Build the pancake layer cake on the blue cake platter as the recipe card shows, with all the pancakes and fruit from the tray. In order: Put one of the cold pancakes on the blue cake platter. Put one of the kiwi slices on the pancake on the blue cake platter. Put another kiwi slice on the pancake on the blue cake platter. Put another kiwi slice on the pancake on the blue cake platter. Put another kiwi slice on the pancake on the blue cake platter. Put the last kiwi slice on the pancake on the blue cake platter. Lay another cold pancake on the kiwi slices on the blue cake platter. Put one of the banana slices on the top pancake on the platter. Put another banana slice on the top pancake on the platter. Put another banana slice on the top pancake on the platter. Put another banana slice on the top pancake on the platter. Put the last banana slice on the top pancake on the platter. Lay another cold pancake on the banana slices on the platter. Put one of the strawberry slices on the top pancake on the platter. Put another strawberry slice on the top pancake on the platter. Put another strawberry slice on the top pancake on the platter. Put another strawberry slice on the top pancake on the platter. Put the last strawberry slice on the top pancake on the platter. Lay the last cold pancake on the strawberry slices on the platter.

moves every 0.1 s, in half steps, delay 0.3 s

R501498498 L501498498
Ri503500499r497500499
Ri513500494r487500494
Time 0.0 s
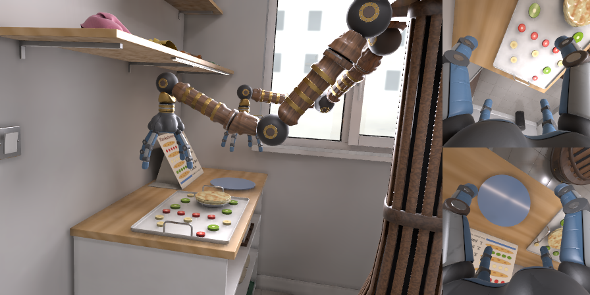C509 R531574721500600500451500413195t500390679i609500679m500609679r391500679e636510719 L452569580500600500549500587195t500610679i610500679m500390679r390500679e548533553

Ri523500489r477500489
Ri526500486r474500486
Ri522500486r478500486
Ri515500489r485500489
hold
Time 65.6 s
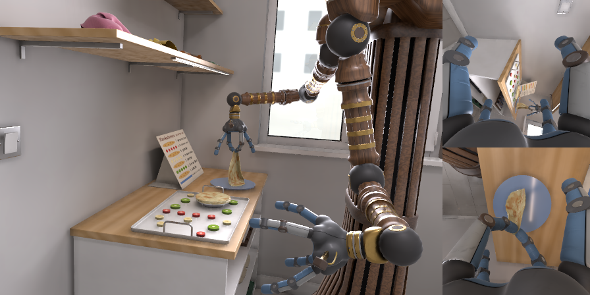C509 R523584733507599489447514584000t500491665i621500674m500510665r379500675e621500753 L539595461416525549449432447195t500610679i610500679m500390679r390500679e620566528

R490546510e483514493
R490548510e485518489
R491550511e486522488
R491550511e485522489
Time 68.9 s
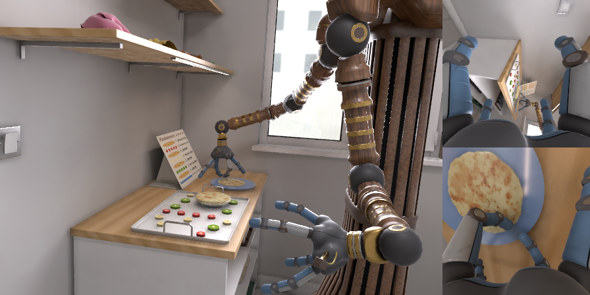C509 R508623752506599491447511584027t500476663i645500658m500523662r355500657e600514744 L539595461416525549449432447195t500610679i610500679m500390679r390500679e620566528

R499486502502500501500
hold
R501496498
hold
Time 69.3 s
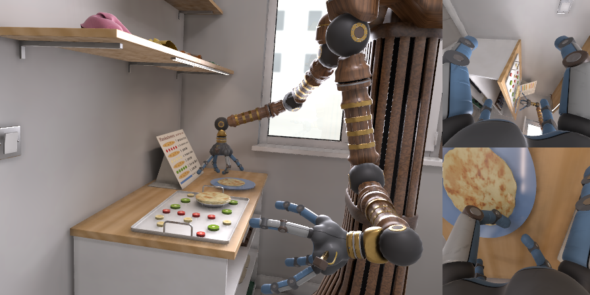C509 R506620755504600493447508584038t500471663i645500658m500529662r355500657e600511745 L539595461416525549449432447195t500610679i610500679m500390679r390500679e620566528

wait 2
R502486497502502501500t500495501m500505501
R501474494
R501462478
R500456452500502500500
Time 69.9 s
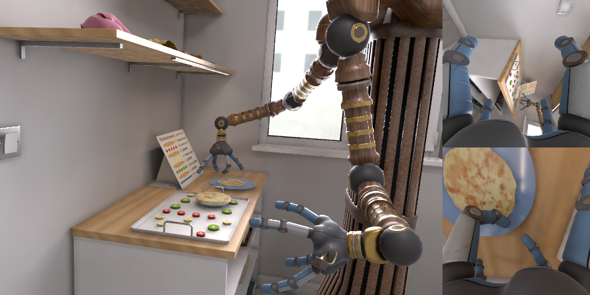C509 R506619756504600494447507584039t500471663i645500658m500530663r355500657e600511745 L539595461416525549449432447195t500610679i610500679m500390679r390500679e620566528

R499466421500504500500e510498503
R499484398e502508497
R498494386500502500500e496516491
R498496383500502500500e491520488
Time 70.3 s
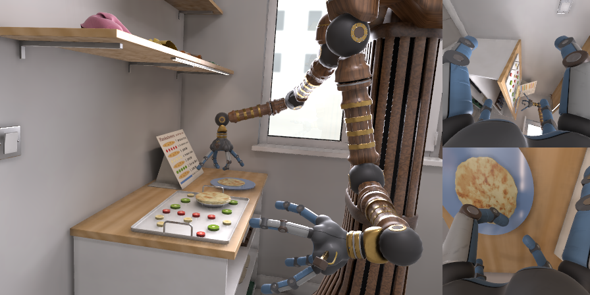C509 R506612751503600495448506585049t500466664i645500658m500535664r355500657e603509747 L539595461416525549449432447195t500610679i610500679m500390679r390500679e620566528

R499498384500502500500e486522485
R498500386500502500500e480524482
R498498386500502500500e475526479
R499498384500502500500e472526477
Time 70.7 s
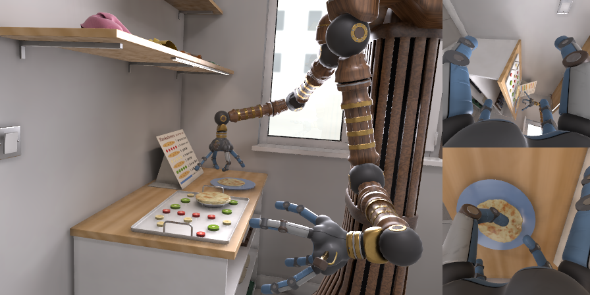C509 R505609728503600495450505587049t500466664i645500658m500535664r355500657e603512746 L539595461416525549449432447195t500610679i610500679m500390679r390500679e620566528

R498498386500502500500e468526475
R498500386500502500500e464528470
R500500387500502500500e461530468
R498498386500502500500e458530465
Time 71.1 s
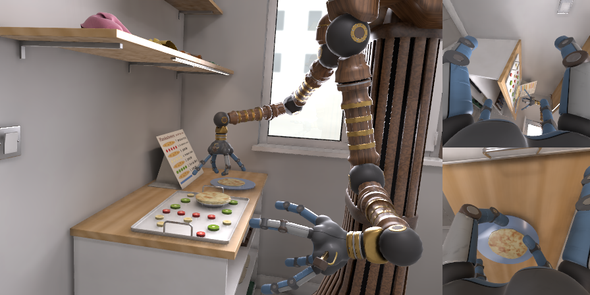C509 R504609703502600496452505588049t500466664i645500658m500535664r355500657e598517741 L539595461416525549449432447195t500610679i610500679m500390679r390500679e620566528

R498498386502502501500e456530461
R498498386501502503500e453528457
R500500387499502502500e453530453
R500500387500502500500e451530449
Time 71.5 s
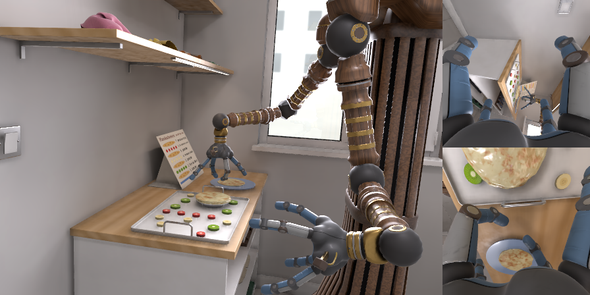C509 R504609678502600497453504588049t500466664i645500658m500535664r355500657e590524734 L539595461416525549449432447195t500610679i610500679m500390679r390500679e620566528

R500498387500502500500e448530442
R498498386501502503500e450526439
R500500387501502503500e450526435
R498500386499502502500e449524432
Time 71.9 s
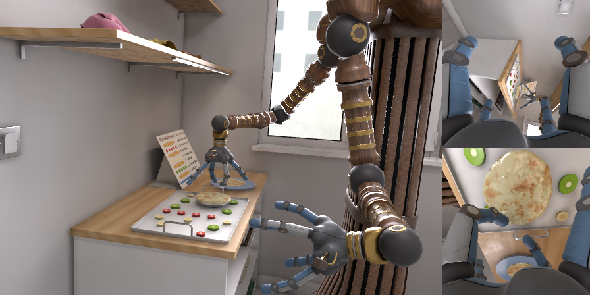C509 R503610657502600497455503589049t500466664i645500658m500535664r355500657e579530724 L539595461416525549449432447195t500610679i610500679m500390679r390500679e620566528

R499498389500502500500e448522429
R499498389500502500500e449518425
R499498389501502503500e452516422
R500500387501502503500e454512419
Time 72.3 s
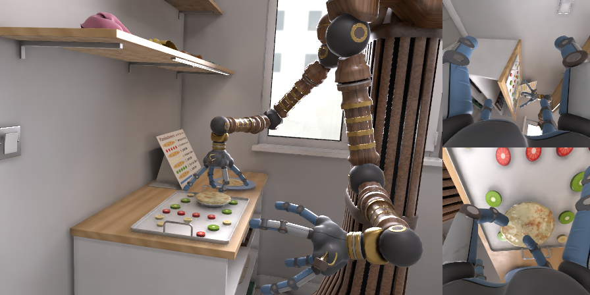C509 R502610629501600498457502590049t500466664i645500658m500535664r355500657e568536710 L539595461416525549449432447195t500610679i610500679m500390679r390500679e620566528

R500498387499502502500e455508417
R499498389499502502500e456502415
R499500389499502502500e457498413
R500504392498504503500e462496414
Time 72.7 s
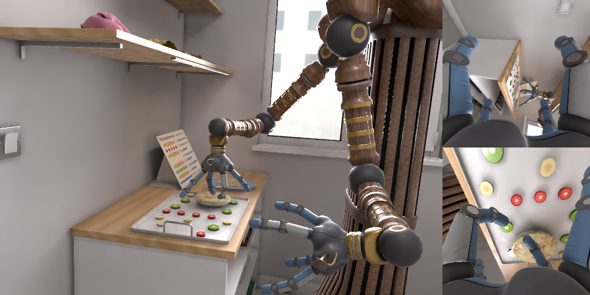C509 R501610604501600499459501591049t500466664i645500658m500535664r355500657e556539692 L539595461416525549449433447195t500610679i610500679m500390679r390500679e620566528

R499522405e472498420
R500540424499502502500e482502430
R500548456501502503500e497508452
R500546484e506510478
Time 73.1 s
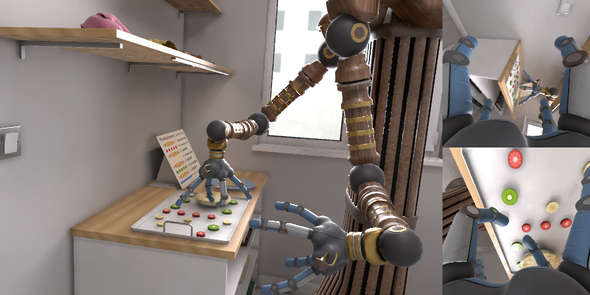C509 R501610579501600500461501592049t500466664i645500658m500535664r355500657e546539673 L539595461416525549449433447195t500610679i610500679m500390679r390500679e620566528

R500530500498502503500
R501514503
hold
hold
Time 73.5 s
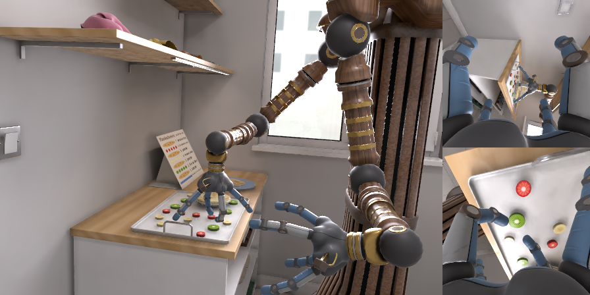C509 R500620568501600501462499593049t500466664i645500658m500535664r355500657e544540661 L539595461416525549449433447195t500610679i610500679m500390679r390500679e620566528

hold
hold
hold
R501500505
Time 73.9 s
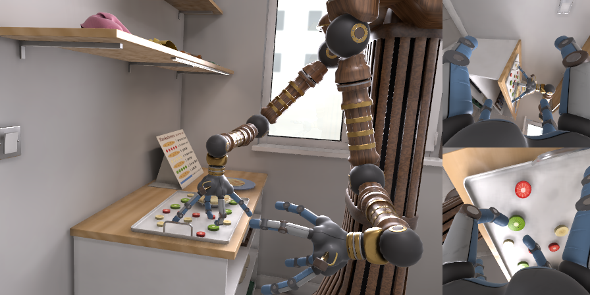C509 R500622568500600500463500593049t500466664i645500658m500535664r355500657e545540661 L539595461416525549449433447195t500610679i610500679m500390679r390500679e620566528

hold
hold
hold
R503512502
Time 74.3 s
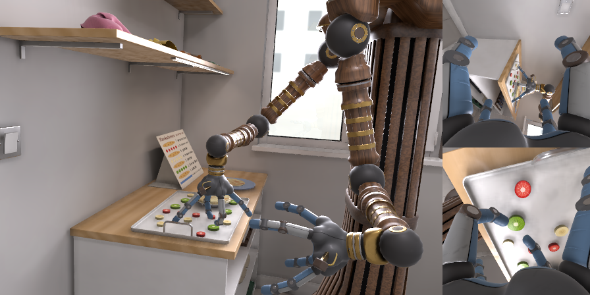C509 R500622568500600500463500593049t500466664i645500658m500535664r355500657e545541661 L539595461416525549449433447195t500610679i610500679m500390679r390500679e620566528

R503524502
R503528502
R502524501
R502518501
R502510501
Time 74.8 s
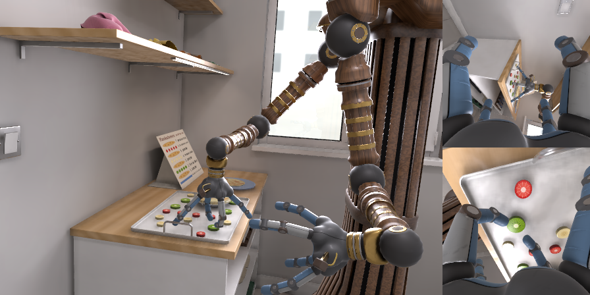C509 R500625568500600500463500593049t500466664i645500658m500535664r355500657e546541661 L539595461416525549449433447195t500610679i610500679m500390679r390500679e620566528

R501506503
R502504504
R502504504
Re494494499
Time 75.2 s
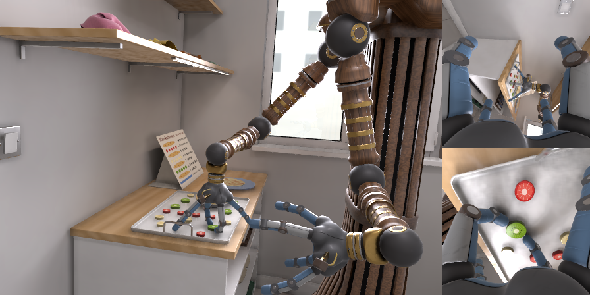C509 R500629568500600500463500593049t500466664i645500658m500535664r355500657e547543660 L539595461416525549449433447195t500610679i610500679m500390679r390500679e620566528

Rm500500501
hold
Rt500503500m500496500
Rt500505500m500494500
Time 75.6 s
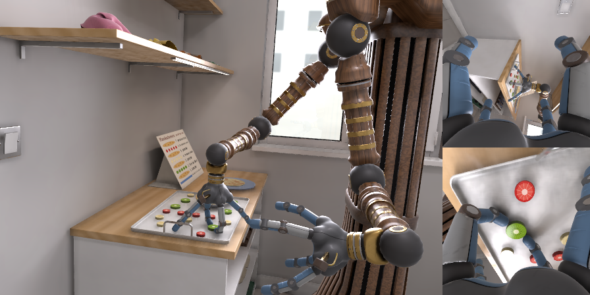C509 R500629568500600500463500593049t500466663i645500658m500535663r355500657e547542660 L539595461416525549449433447195t500610679i610500679m500390679r390500679e620566528

R502502501m500495500
Rm500495500
hold
hold
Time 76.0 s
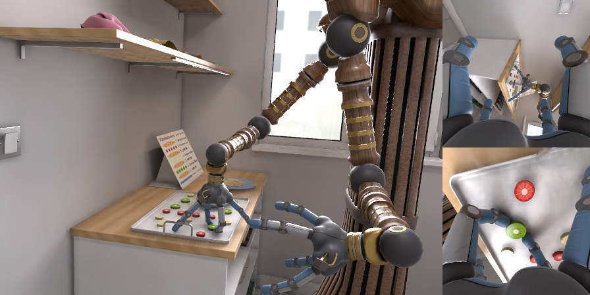C509 R500630568500600500463500593042t500469663i645500658m500531663r355500657e547542660 L539595461416525549449433447195t500610679i610500679m500390679r390500679e620566528

Rt500502499m500498499
Rt500503499i496500503m500497498r502500502
Ri494500505r504500503
Ri494500505r505500504
R502500504i495500504r505500504
Ri495500504
Ri495500504r503500503
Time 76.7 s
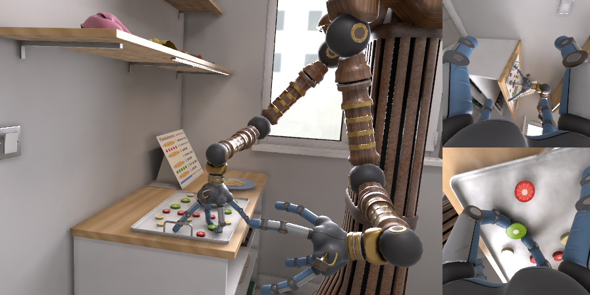C509 R500630568500600500463500593039t500471663i642500660m500529663r356500659e547542660 L539595461416525549449433447195t500610679i610500679m500390679r390500679e620566528

R502496501r503500503
R502492501r504500503
R503486502r504500503
R502480504r503500502
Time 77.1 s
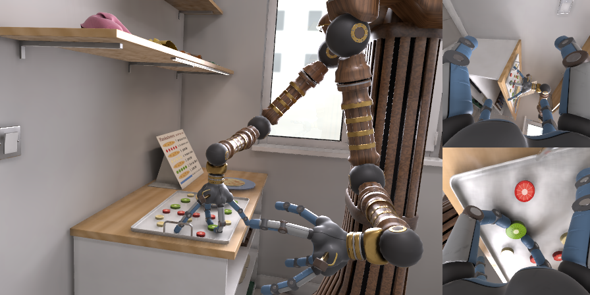C509 R500630568500600500463500593039t500471663i638500664m500529663r361500662e547542660 L539595461416525549449433447195t500610679i610500679m500390679r390500679e620566528

R502472501
R502464501
R502456501
R502454501e485486505
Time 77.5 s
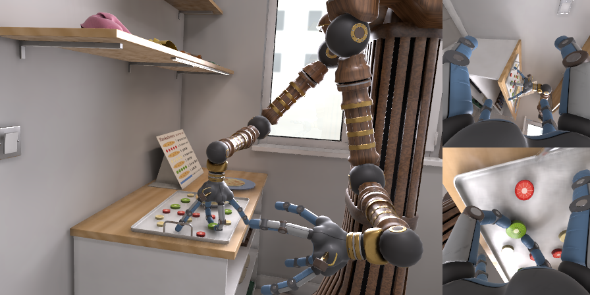C509 R500627568500600500463500593038t500471663i635500667m500529663r365500666e547542661 L539595461416525549449433447195t500610679i610500679m500390679r390500679e620566528

R502460501
R502468501
R502478501
R501486503
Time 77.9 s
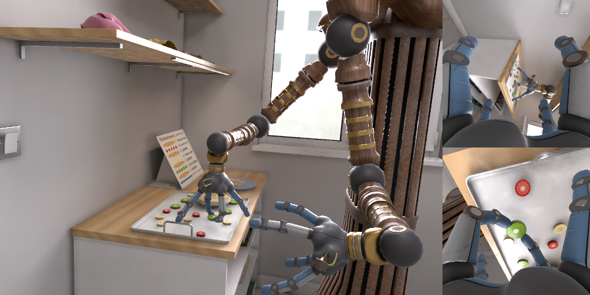C509 R500618568499600500463500593038t500471663i635500667m500529663r365500666e545540662 L539595461416525549449433447195t500610679i610500679m500390679r390500679e620566528

hold
hold
hold
R505488512
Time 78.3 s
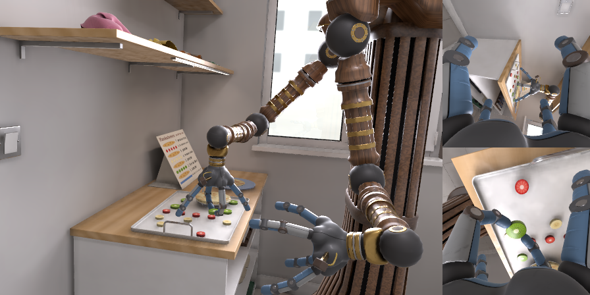C509 R500613568500600500463500593038t500471663i635500667m500529663r365500666e544539663 L539595461416525549449433447195t500610679i610500679m500390679r390500679e620566528

R506478529
R509480556e513502549
R513488579e524506567
R513494595e535508575
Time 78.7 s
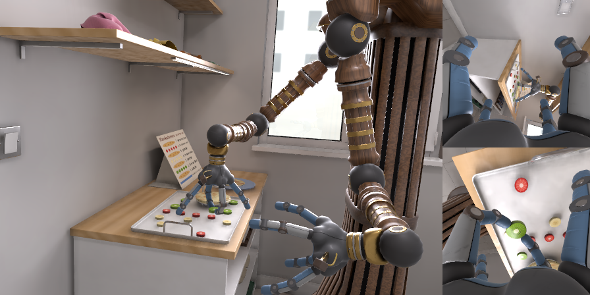C509 R500612569500600500463500593038t500471663i635500667m500529663r365500666e544539664 L539595461416525549449433447195t500610679i610500679m500390679r390500679e620566528

R515498603e542508579
R517500607e546504581
R517500607e548500581
R516500608e548494578
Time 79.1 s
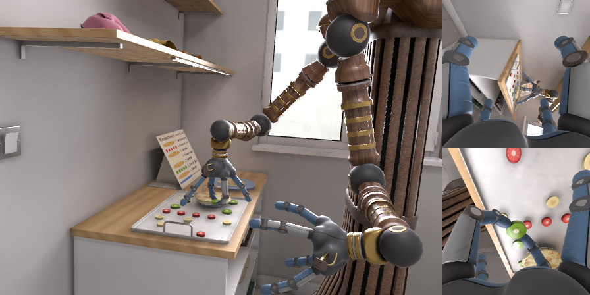C509 R503610587499600500463500593038t500471663i635500667m500529663r365500666e550541678 L539595461416525549449433447195t500610679i610500679m500390679r390500679e620566528

R516500608e549490576
R515500607501502498500e550486574
R515500607e548482573
R515500607e550478570
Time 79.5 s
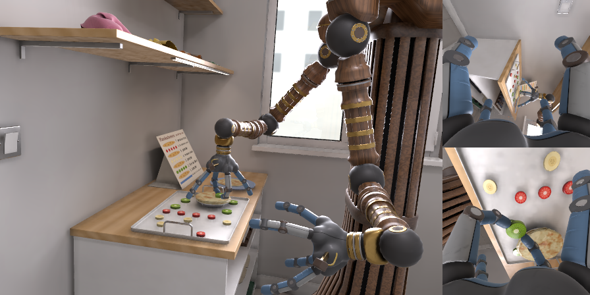C509 R506610610499600499463500593038t500471663i635500667m500529663r365500666e562541696 L539595461416525549449433447195t500610679i610500679m500390679r390500679e620566528

R514498609e552476566
R515498607e553472565
R516500606e552470562
R516500608e553470556
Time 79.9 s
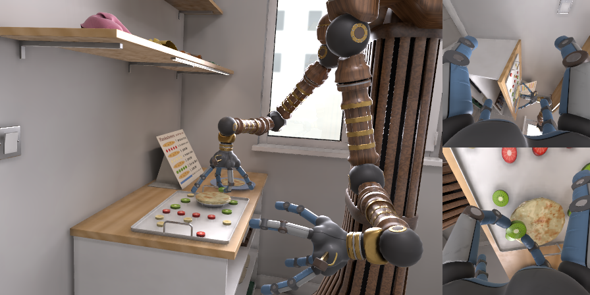C509 R509610634499600499463500593038t500471663i635500667m500529663r365500666e574537713 L539595461416525549449432447195t500610679i610500679m500390679r390500679e620566528

R516498606e555468552
R516498606e553466549
R514498605e552466546
R516500606501502498500e551468540
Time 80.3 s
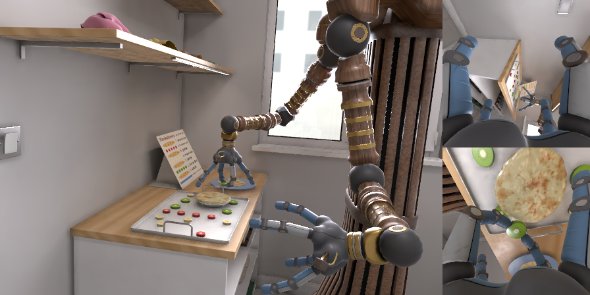C509 R512610657499600500463500593038t500471663i635500667m500529663r365500666e587531727 L539595461416525549449432447195t500610679i610500679m500390679r390500679e620566528

R516498606e550466538
R514498605e549466535
R514498605e548468530
R514498605e545468526
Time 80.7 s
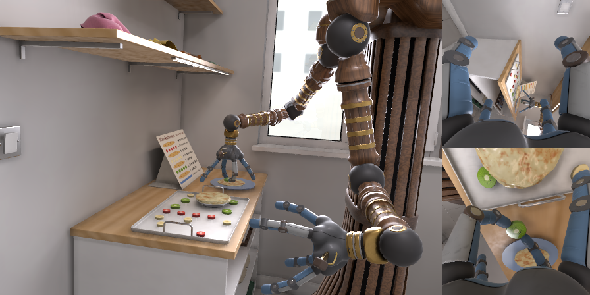C509 R515610680500600500464500593038t500471663i635500667m500529663r366500666e599524737 L539595461416525549449432447195t500610679i610500679m500390679r390500679e620566528

R516498606e542468524
R515498603e538470522
R515498603e536472518
R514498605e532474516
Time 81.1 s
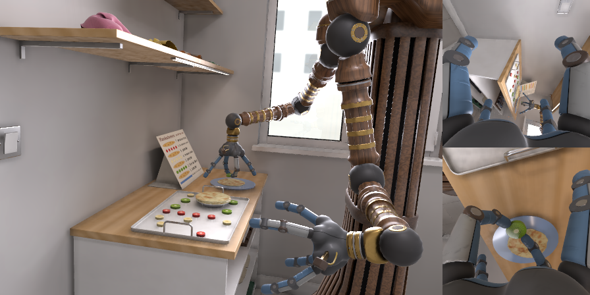C509 R518610703500600500464500593038t500471663i635500667m500529663r366500666e610516744 L539595461416525549449432447195t500610679i610500679m500390679r390500679e620566528

R515500603e527476513
R515514598e520484509
R513528590502502501500e512494502
R510544559e503510495
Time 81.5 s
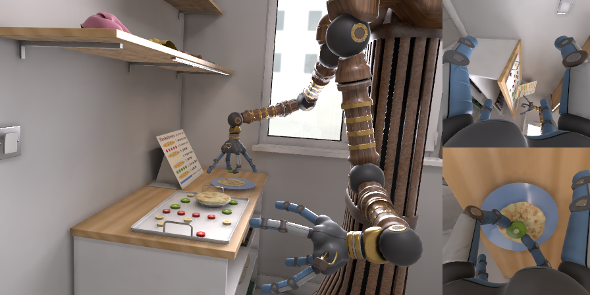C509 R521610727500600499464501593038t500471663i635500667m500529663r366500666e618510748 L539595461416525549449432447195t500610679i610500679m500390679r390500679e620566528

R505550528
R501540505
R501522498
R502516497
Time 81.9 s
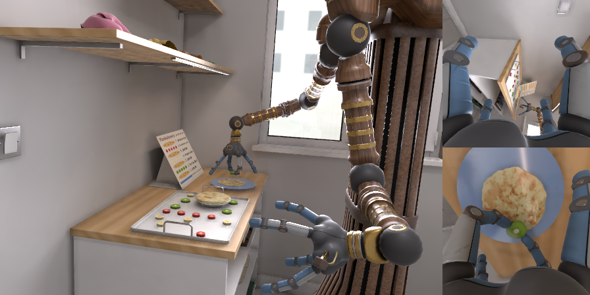C509 R524618743500600499465501594038t500471663i635500667m500529663r366500666e621509749 L540595461416525549449432447195t500610679i610500679m500390679r390500679e620566528

R502514497
R501510498
R501506498
R503504499t500500499i503500498m500499499r497500498
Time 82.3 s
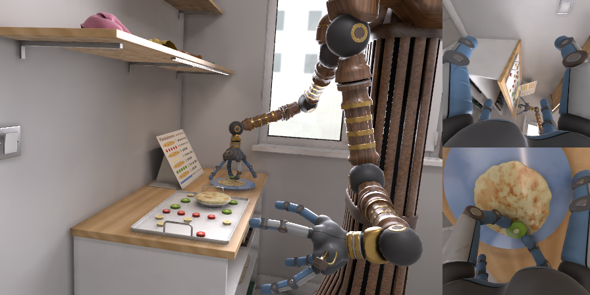C509 R524624744500600500465500594038t500471663i635500667m500529663r366500666e620512747 L539595461416525549449432447195t500610679i610500679m500390679r390500679e620566528

Rt500497500i508500494m500502500r492500494
Rt500495500i510500491m500504500r489500492
R502498497i508500493m500504500
hold
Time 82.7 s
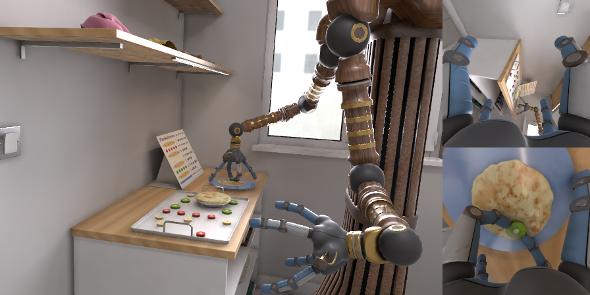C509 R524625744500600500465500594039t500471663i636500666m500529662r364500666e620514746 L539595461416525549449432447195t500610679i610500679m500390679r390500679e620566528

hold
Rr499500499
hold
R501498498
hold
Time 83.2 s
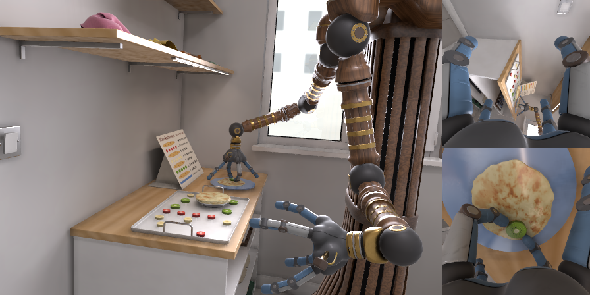C509 R524625744500600500465500594047t500466663i645500658m500533663r355500658e620514746 L539595461416525549449432447195t500610679i610500679m500390679r390500679e620566528

hold
hold
hold
R500496496
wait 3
R501488498
R502474497
R500454493e504476514
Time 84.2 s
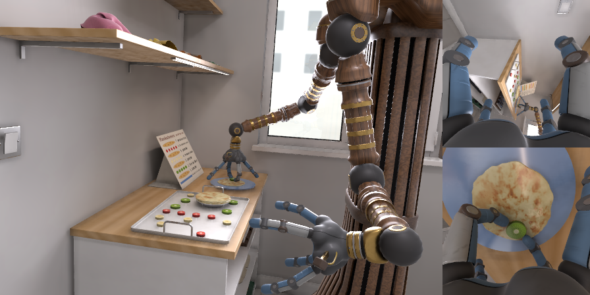C509 R524625743500600500465500594048t500466663i646500658m500534663r354500657e620514746 L539595461416525549449432447195t500610679i610500679m500390679r390500679e620566528

R493440484500498500500t500500501m500501501e497468517
R478438458500490500500e483474513
R464448431500482500500e464486507
R456470412500472500500e446494501
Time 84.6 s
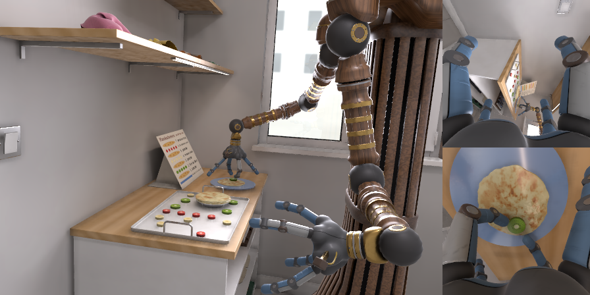C509 R523618743500600500465499594048t500466663i646500658m500534663r354500657e621511747 L539595461416525549449432447195t500610679i610500679m500390679r390500679e620566528

R452490406498466499500e433500496
R451498405498464499500e427504491
R451498405499464502500e427504486
R452498403499466502500e425504482
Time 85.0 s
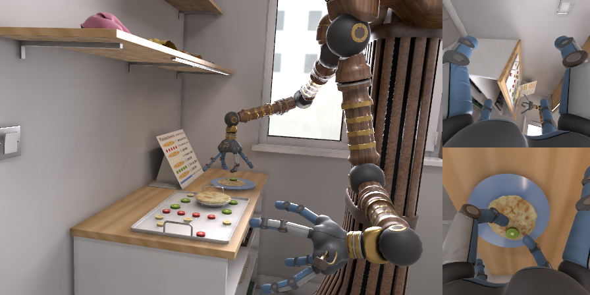C509 R515610727500600500450500586048t500466664i646500658m500534663r354500657e614507749 L539595461416525549449432447195t500610679i610500679m500390679r390500679e620566528

R452498403499466502500e421504480
R452498403499464502500e419504477
R451498405500464500500e417502471
R451498405500464500500e417504464
